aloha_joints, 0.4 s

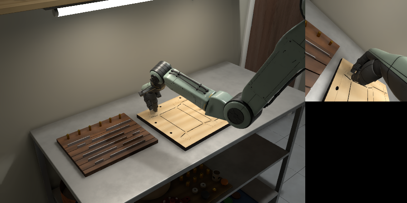R joints -15 19 82 -24 -71 19, 693 84 64, -3 -21 -98, 99 -13 0, 0, tips 19 46 149, 31 63 150, 8 63 150, -14 51 68. Torso joints 737. Camera -299 771 798, 71 -49 -50, -57 -82 -1
[-0.253, 0.336, 1.440, -0.412, -1.242, 0.340, 0.00, 0.019, 0.046, 0.149, 0.031, 0.063, 0.150, 0.008, 0.063, 0.150, -0.014, 0.051, 0.068, 0.737]

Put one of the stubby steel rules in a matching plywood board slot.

[-0.252, 0.358, 1.410, -0.406, -1.265, 0.339, 0.00, 0.020, 0.056, 0.146, 0.029, 0.058, 0.148, 0.008, 0.058, 0.148, -0.014, 0.050, 0.069, 0.737]
